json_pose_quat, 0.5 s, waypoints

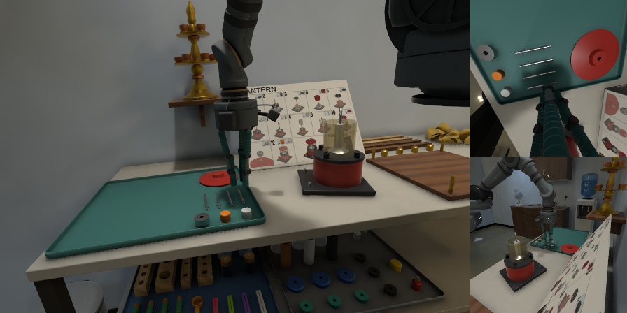R 565 -135 47, 0 0 -100, 96 -26 0, 22. Base. Camera 254 328 286, 55 -78 -30, -83 -55 -7
{"arm": {"position": [0.565, -0.135, 0.047], "rotation": [0.002, 0.795, 0.606, 0.000], "gripper": 0.022}, "base": [0.000, 0.000, 0.000]}

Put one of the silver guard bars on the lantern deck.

{"arm": {"position": [0.564, -0.134, 0.016], "rotation": [-0.001, 0.801, 0.599, 0.003]}}
